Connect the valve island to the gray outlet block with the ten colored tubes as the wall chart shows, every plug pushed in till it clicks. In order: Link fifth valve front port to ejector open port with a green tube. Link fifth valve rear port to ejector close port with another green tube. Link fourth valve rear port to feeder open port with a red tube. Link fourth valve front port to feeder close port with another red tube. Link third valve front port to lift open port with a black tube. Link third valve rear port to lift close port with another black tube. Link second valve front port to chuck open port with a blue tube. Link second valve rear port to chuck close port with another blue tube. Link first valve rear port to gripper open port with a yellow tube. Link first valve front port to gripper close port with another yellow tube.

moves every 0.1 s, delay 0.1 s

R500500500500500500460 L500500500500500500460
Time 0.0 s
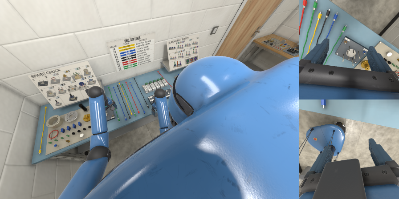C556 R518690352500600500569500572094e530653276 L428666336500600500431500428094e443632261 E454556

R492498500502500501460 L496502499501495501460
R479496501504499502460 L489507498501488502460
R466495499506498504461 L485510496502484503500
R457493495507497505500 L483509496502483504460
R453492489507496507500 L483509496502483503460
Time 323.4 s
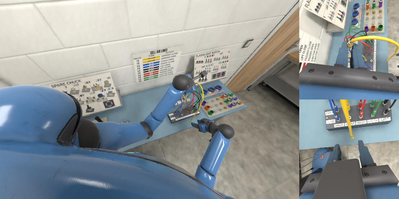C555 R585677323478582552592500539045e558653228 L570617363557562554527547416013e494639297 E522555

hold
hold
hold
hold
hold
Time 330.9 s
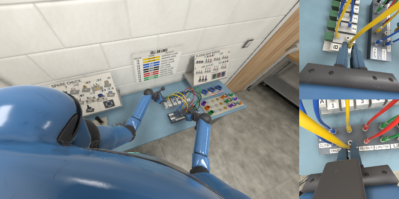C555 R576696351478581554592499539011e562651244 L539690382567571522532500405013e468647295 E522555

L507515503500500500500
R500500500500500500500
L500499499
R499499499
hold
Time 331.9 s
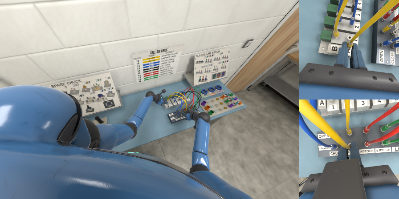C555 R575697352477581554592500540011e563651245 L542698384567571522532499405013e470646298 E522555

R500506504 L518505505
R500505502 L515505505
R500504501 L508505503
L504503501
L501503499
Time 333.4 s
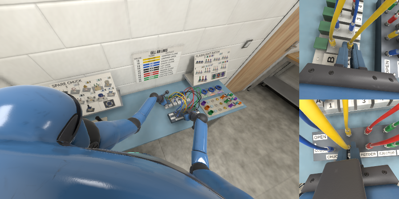C555 R575703356477580556592499540011e564651248 L550704387568569523532500405013e476642306 E522555

hold
R500504500499500500500 L500504500499500501500
R500499500500500500500 L500499500500500500500
R500498500 L500498500
hold
hold
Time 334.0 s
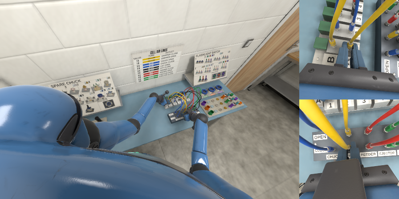C555 R574702354477580555592499540011e562651245 L549704385568569523532500405013e474643303 E522555

R501499500 L500499500
R501500500500500500515 L500500501500500500514
hold
hold
hold
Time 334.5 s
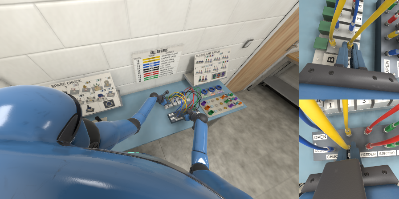C555 R575703354477580555592499540011e563651246 L550704386568570523532500405013e475643304 E522555

hold
hold
R499499499 L499499499
R501493495 L494494497
R504486490 L488487495
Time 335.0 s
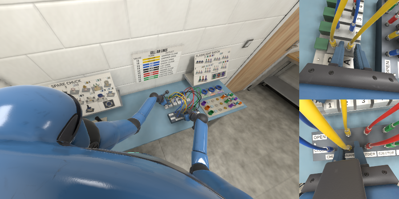C555 R575703354477580555592499540026e563651246 L550704386568570523532500405027e475643304 E522555

R506479485 L482482493
R506476480500500500524 L477478492500500500524
R504478471499500501500 L472477491
R502482462498500501500 L468477490
R506483462 L466479489
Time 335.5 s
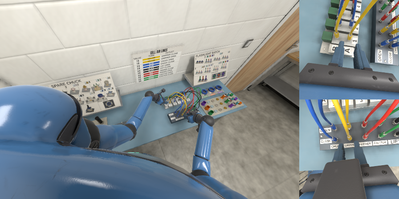C555 R578692344477580555592499540026e561652238 L539694383568570523532500405027e468647295 E522555

R511482465 L466482489
R514485471501500500500 L471486490
R514489478 L478489492
R508494488 L488494496
hold
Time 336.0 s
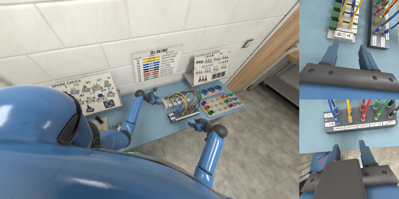C555 R584683327477580555592499539050e557653227 L522684377568570523532500405051e462651287 E522555

R501501501
hold
hold
R500499499
hold
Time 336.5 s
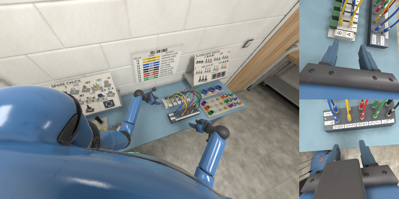C555 R584683326477580555592500540050e557653227 L521684377568570523532500405051e461651286 E522555

hold
hold
hold
hold
hold
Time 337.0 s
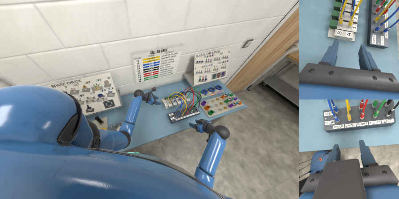C555 R584683325477580555592500539050e557653227 L521684377568570523532500405051e461651286 E522555

hold
hold
hold
hold
hold
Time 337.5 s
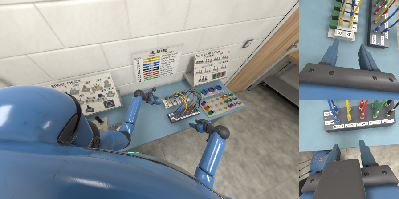C555 R584683326477580555592500539050e557653227 L521684377568570523532500405051e461651286 E522555

done
